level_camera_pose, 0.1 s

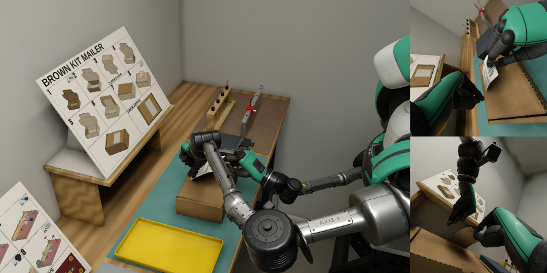R 55 743 938, -83 37 43, -32 -93 18, 0, tips 15 44 124, 16 54 125, 7 45 63, -10 43 56, -22 42 51. L -31 752 905, -27 96 -1, -1 -1 -100, 0, tips 7 -48 122, 18 -43 123, 6 -43 74, -10 -40 66, -21 -39 59. Base. Camera 871, 0 56 83, 100 -1 0
R514686485417537543468407518000t500500500i500500500m500500500r500500500l500500500 L492688476473596499499499400000t500500500i500500500m500500500r500500500l500500500 B500500500

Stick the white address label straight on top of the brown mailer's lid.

R515690484423549541457413523000t502513495i502487495 L493690481475597501492499400000t508505503i498492503r500500499
